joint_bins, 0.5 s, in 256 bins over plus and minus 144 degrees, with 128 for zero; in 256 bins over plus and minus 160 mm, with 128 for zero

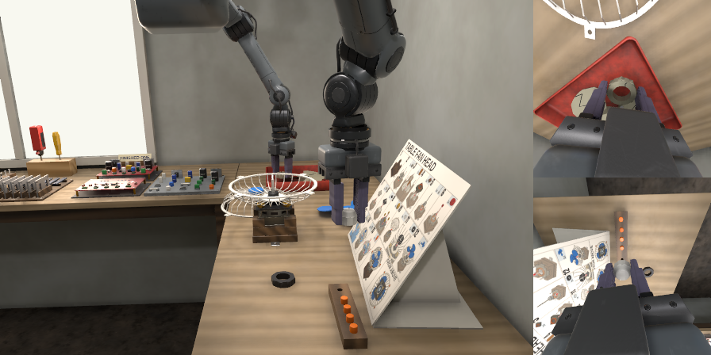R joints 77 76 -123 125 -52 -27 -139, 250 -360 207, -1 0 -100, -100 2 1, 30. L joints 60 63 -122 77 -29 -2 -38, 322 517 60, 0 0 -100, -57 82 0, 52. Torso joints 595. Base. Camera -10 -1040 473, 17 95 -26, 98 -18 -4

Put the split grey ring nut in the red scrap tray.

128 128 128 128 128 128 128 1 123 123 128 121 131 130 129 113 128 128 128 128
